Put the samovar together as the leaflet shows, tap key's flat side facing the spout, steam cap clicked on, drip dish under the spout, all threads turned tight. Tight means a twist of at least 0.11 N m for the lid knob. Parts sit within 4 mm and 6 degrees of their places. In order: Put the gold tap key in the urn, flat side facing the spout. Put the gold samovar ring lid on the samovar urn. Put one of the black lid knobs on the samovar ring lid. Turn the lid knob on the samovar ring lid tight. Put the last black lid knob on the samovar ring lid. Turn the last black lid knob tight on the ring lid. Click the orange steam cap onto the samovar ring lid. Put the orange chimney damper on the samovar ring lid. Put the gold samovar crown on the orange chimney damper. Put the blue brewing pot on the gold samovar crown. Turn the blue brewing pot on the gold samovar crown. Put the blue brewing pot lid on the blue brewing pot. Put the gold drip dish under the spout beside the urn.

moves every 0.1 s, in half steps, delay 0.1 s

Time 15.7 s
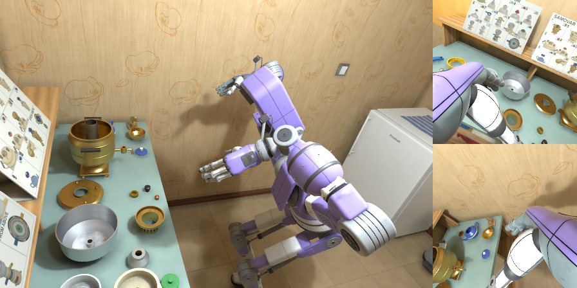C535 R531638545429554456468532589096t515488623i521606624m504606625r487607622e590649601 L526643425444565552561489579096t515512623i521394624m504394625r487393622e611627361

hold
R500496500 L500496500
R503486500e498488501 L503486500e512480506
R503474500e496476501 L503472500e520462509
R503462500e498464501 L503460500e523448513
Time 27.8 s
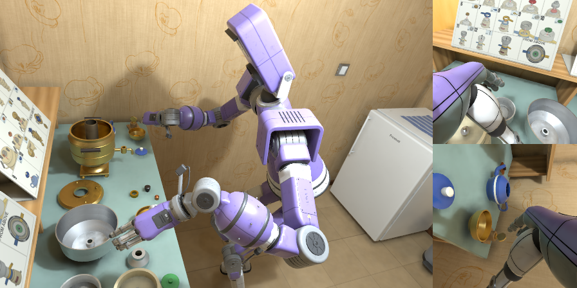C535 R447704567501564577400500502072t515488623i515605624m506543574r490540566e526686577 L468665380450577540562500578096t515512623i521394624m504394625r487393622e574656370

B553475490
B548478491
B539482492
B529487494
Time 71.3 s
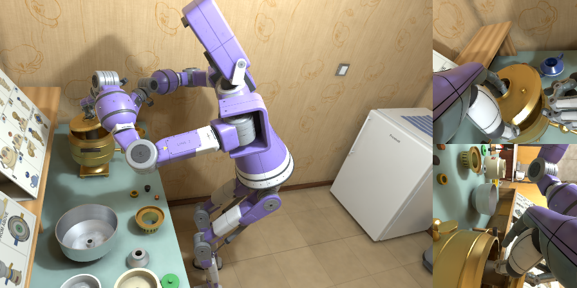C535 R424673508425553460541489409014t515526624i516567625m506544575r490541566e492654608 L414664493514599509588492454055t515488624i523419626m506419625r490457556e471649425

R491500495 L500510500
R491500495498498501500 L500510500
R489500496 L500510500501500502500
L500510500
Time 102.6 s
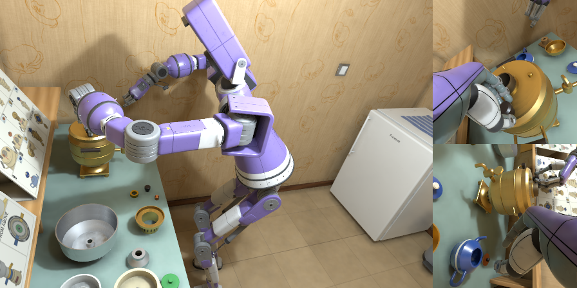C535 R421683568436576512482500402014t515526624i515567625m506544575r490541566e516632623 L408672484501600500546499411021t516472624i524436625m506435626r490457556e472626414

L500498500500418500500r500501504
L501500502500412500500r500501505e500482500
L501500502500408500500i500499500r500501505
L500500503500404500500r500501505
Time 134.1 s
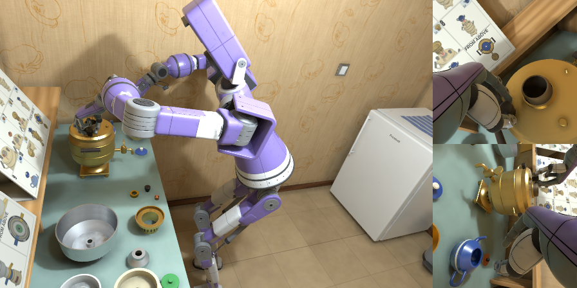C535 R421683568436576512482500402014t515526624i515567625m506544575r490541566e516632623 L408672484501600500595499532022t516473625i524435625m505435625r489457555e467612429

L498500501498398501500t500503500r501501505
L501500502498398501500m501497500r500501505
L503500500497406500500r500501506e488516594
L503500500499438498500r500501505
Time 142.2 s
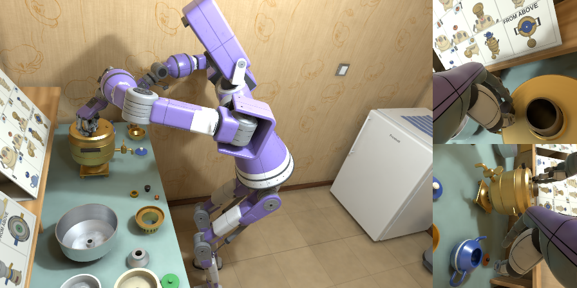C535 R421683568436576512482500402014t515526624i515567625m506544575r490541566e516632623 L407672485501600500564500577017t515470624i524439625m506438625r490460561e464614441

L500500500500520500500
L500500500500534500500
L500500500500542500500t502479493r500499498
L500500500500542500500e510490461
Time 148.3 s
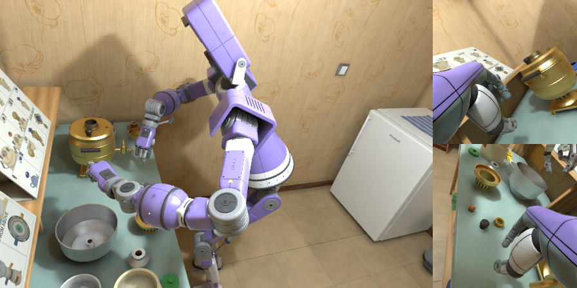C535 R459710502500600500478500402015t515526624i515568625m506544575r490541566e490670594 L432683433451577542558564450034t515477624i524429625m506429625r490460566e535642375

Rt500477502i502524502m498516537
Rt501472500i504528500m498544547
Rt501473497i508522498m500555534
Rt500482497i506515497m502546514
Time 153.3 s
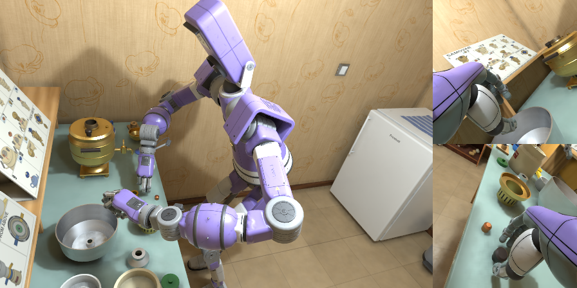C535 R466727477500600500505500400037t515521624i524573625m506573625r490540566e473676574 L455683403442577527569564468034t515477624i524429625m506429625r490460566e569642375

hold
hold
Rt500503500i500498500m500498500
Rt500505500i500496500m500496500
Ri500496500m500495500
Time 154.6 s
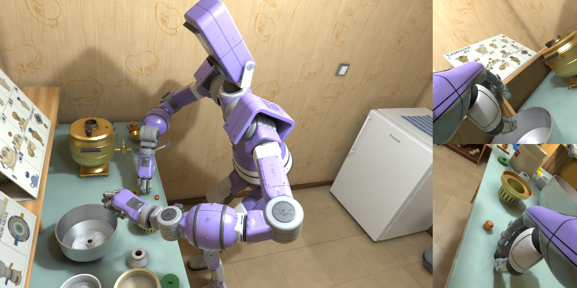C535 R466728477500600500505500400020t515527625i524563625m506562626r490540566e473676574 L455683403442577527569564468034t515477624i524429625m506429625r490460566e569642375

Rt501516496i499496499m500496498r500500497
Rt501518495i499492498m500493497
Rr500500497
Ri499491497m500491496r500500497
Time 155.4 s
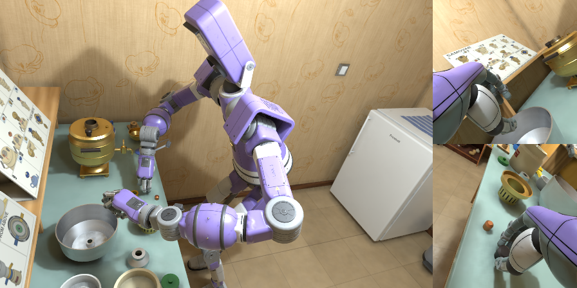C535 R466728477500600500505500400017t515530624i524562625m507563625r490540560e473676574 L455683403442577527569564468034t515477624i524429625m506429625r490460566e569642375

R498448501
R489426509501502502500
R478416517r500501498
R466404527502504499500
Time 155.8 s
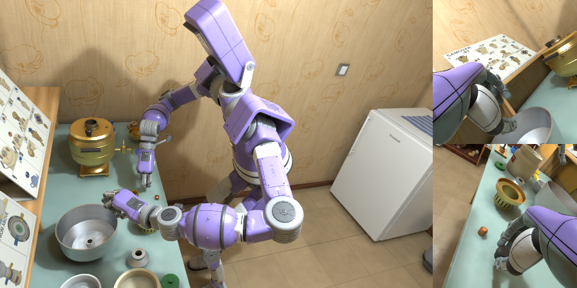C535 R465716478499600500504500400017t515530624i524563625m507563625r490541557e470671576 L455683403442577527569564468034t515477624i524429625m506429625r490460566e569642375

R459402535
R454404542500504500500
R451406541500504500500
R445408544500506500500
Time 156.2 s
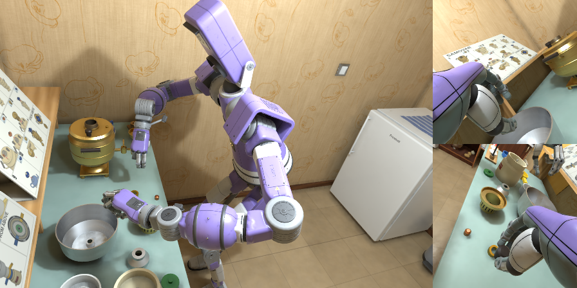C535 R456696486499600500501500400017t515530624i524563625m507563625r490542556e466659582 L455683403442577527569564468034t515477624i524429625m506429625r490460566e569642375

R442414543502508499500
R436420548502510499500
R430424550500510500500
R423428554500512500500
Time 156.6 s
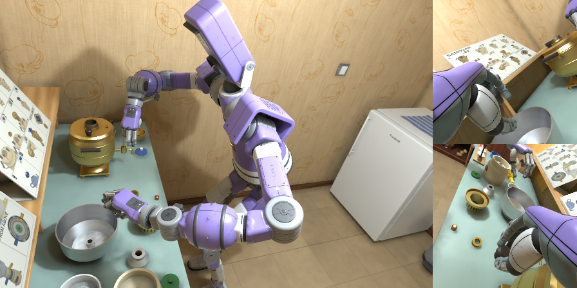C535 R444679495500600500496500400017t515530624i524563625m507563625r490542556e465650587 L455683403442577527569564468034t515477624i524429625m506429625r490460566e569642375

R420434554500512500500e494460512
R415442550502514499500e491466505
R407450546500512500500
R400464539500512500500
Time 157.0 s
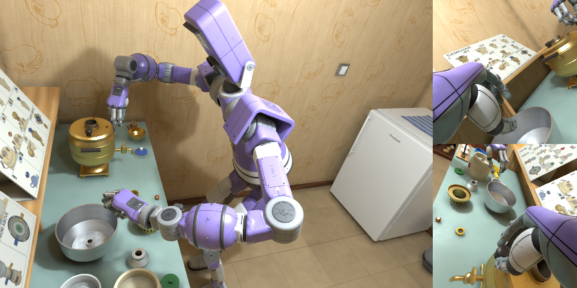C535 R427665506500600500487500401017t515530624i524563625m507563625r490542556e463643588 L455683403442577527569564468034t515477624i524429625m506429625r490460566e569642375

R397478534501510502500
R399494527501510502500
R414508520501508502500
R445524511
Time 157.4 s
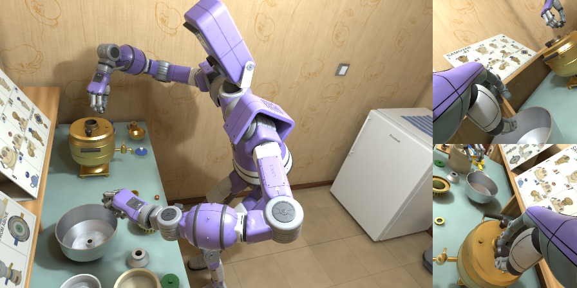C535 R406661512501600500480500402017t515530624i524563625m507563625r490542556e458642581 L455683403442577527569564468034t515477624i524429625m506429625r490460566e569642375

R480534503
R497528500
hold
hold
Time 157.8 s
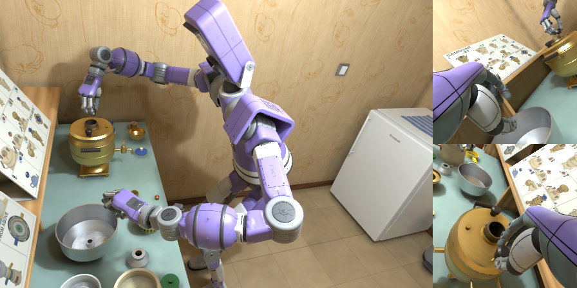C535 R401666513500600500479500402017t515530624i524563625m507563625r490542556e457643580 L455683403442577527569564468034t515477624i524429625m506429625r490460566e569642375

hold
R500502503
R500506503500502500500
R500508503
R501510502
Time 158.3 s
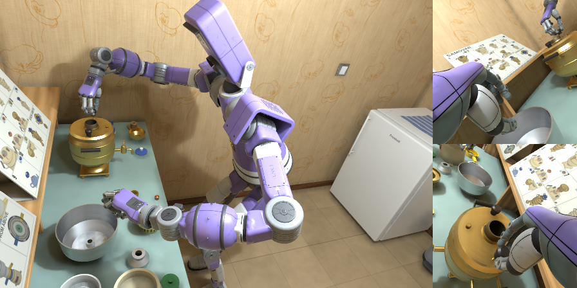C535 R401667514500600500478500402017t515530624i524563625m507563625r490542556e458644580 L455683403442577527569564468034t515477624i524429625m506429625r490460566e569642375

R501510502
R500510500
R500510500t503517495m499492498r500501500
R500510500
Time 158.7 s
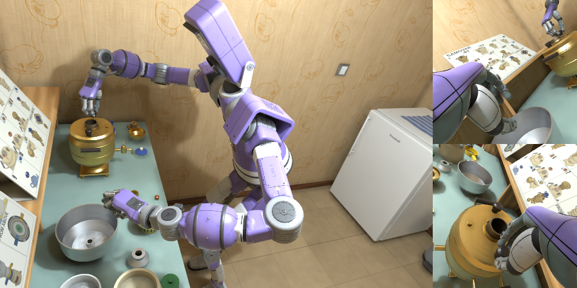C535 R401669514500600500478500402017t515530624i524563625m507563625r490542556e458645581 L455683403442577527569564468034t515477624i524429625m506429625r490460566e569642375

R500510500
R500510500t502514495i499493498m500493497
R500508500t501512497i499494499m500495498
R500504500
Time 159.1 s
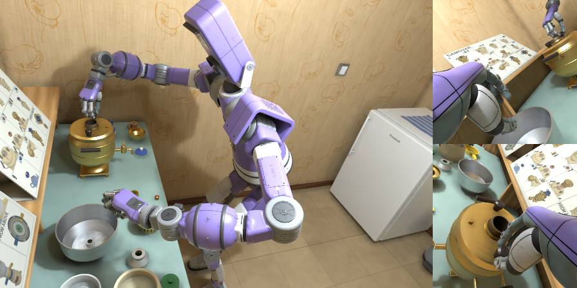C535 R401671514500600500478500402017t516530624i524563625m506562625r490543556e459645581 L455683403442577527569564468034t515477624i524429625m506429625r490460566e569642375

Rt501514496i499493498m500494498
R500500500t501517495i499492497m500493497
hold
hold
Rt501516495
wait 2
R500500500500522500500
R500500500500548500500
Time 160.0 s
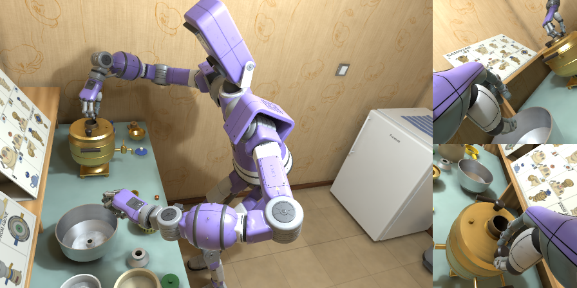C535 R401671514500600500477500403017t516530624i524562625m506562625r490543556e459645581 L455683403442577527569564468034t515477624i524429625m506429625r490460566e569642375

R501500502500574500500
R503500500500590500500t501517495m499492497
R502500499500600500500
R502500499498600501500
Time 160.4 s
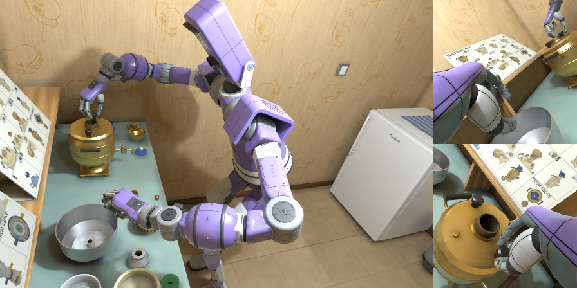C535 R402671514500600501423501436017t515531624i524563625m506563625r490543556e462645586 L455683403442577527569564468034t515477624i524429625m506429625r490460566e569642375

R500500497498604501500
R499500498500602500500
R499500498500602500500
R499500498500602500500e462510423
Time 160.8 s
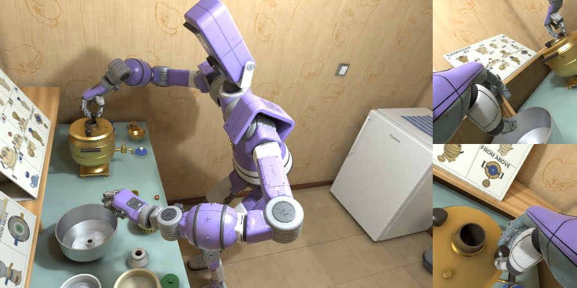C535 R402671514500600500400500504017t515531624i524563625m506563625r490543556e457648577 L455683403442577527569564468034t515477624i524429625m506429625r490460566e569642375

R500500497500592500500e464494429
R500500497502582499500e465464443
R502500496502574499500e464418462
R500502497502576499500e466384463
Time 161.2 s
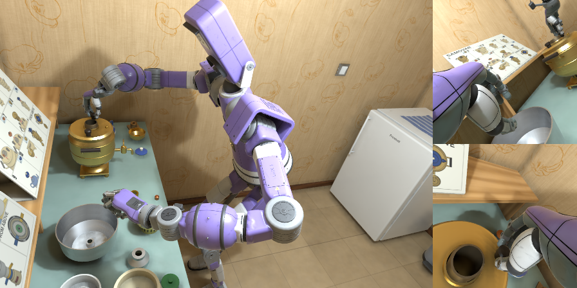C535 R402671513500600500420500559017t514531624i524563625m505563625r490543556e450641566 L455683403442577527569564468034t515477624i524429625m506429625r490460566e569642375

R500502500500582497500e471382451
R498500501500590497500e479396432
R498500501500600500500e485416420
R498500501500602500500e491440418
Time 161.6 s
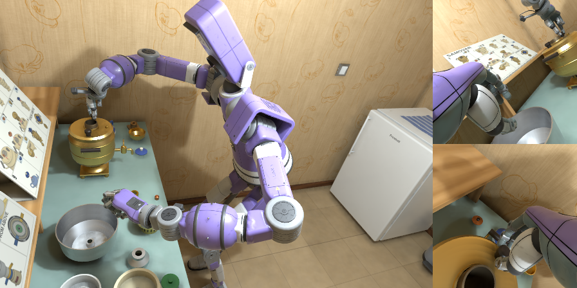C535 R401671513500600500471500596017t515531624i524562625m505563625r490543556e446619553 L455683403442577527569564468034t515477624i524429625m506429625r490460566e569642375

R498500501500600500500t504516495e495454417
R498500501500572500500
R500500500501534502500
R500500500500508500500
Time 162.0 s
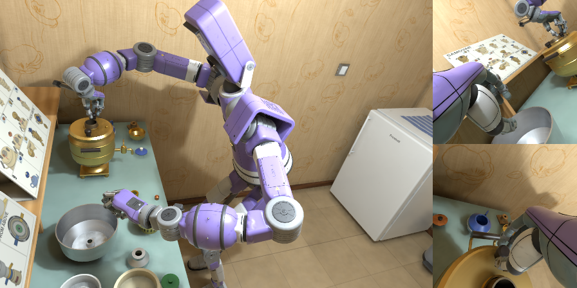C535 R401671513500600500521500598017t516531624i524562625m505563625r490543556e445613543 L455683403442577527569564468034t515477624i524429625m506429625r490460566e569642375

R500500500t502516495i498492498
Rt501511497i498494499m501494498
Rt501510497i499495499m501495498
Rt501505499i500497499m500498499e503490500
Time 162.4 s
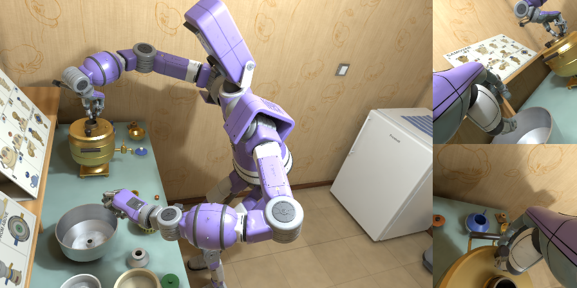C535 R401671513500600500522500598017t516531624i524563626m506563625r490543556e445614542 L455683403442577527569564468034t515477624i524429625m506429625r490460566e569642375

Rt500501500i500500499m499500500
R500500500500498500500t500499500i500501500m499501500
R500500500500494500500t500499500i500502500m500502500
R500502500500466500500t500498500i500502500m500502500e502482516
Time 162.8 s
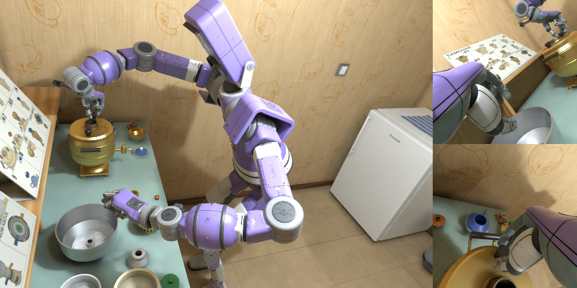C535 R401671513500600500520500598021t516529625i524565625m505564625r490543556e445613542 L455683403442577527569564468034t515477624i524429625m506429625r490460566e569642375

R500500500500428500500t500496500i500504500m500504500
R500500500500402500500i500504500m500505500r500498504
R500500500500396500500t499497500m501503500r500499505
R500500500500394500500r500499505e520482583
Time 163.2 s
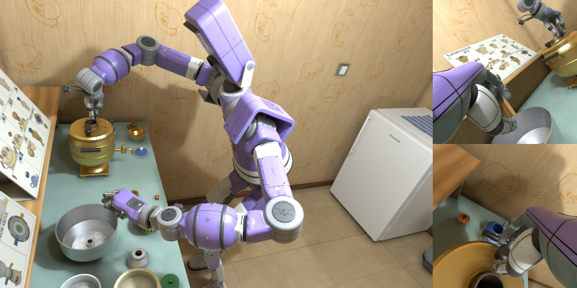C535 R401672513500600500462500592029t516525625i524569625m506569626r490542559e447608553 L455683403442577527569564468034t515477624i524429625m506429625r490460566e569642375

R500498500499394498500r500499506
R503500500499396498500e530494589
R502498499500396500500r500499504
R501500502500398500500
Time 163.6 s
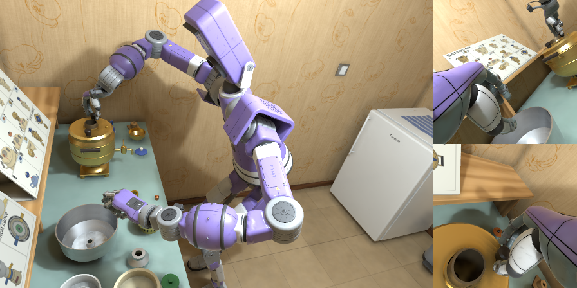C535 R401671513500600500413500549030t515524625i524569625m506569626r490541564e451606567 L455683403442577527569564468034t515477624i524429625m506429625r490460566e569642375

R500500503499396498500e543518589
R500500503499396498500
R498500501497396500500
R498502501497402500500e529516543
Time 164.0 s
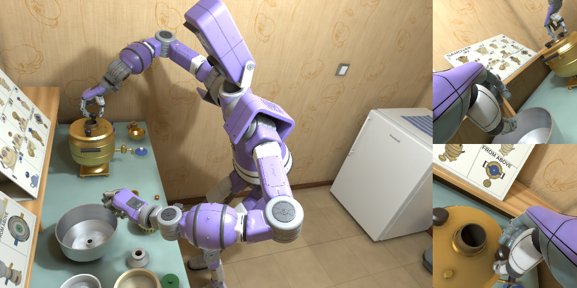C535 R402672513501600501405501468030t515524625i524569625m506569626r490540566e461611586 L455683403442577527569564468034t515477624i524429625m506429625r490460566e569642375

R497500502497408500500
R498498501499416498500
R497496502499416498500
R497500500499416498500e483544488 Le501500502
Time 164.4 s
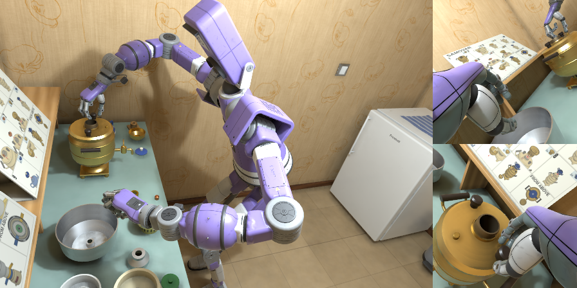C535 R402671514500600501443501418030t515524625i524569625m506569626r490540566e462614589 L455683403442577527569564468034t515477624i524429625m506429625r490460566e570642375

R497502500499412498500e473552473
R500504503499404498500
R500500500497424500500
R499498498498464501500
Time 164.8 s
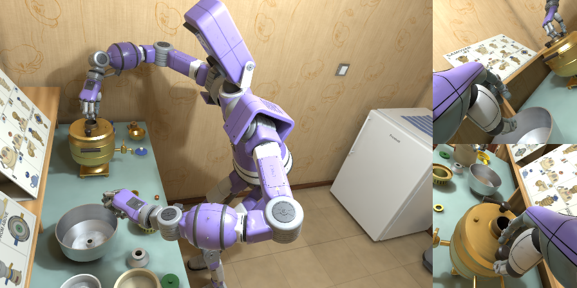C535 R401671514500600500500500400030t515524625i524569625m506569626r490540566e456622582 L455683403442577527569564468034t515477624i524429625m506429625r490460566e570643375

R500500500
hold
hold
R500500500
Rt500505500i500496500m500496500
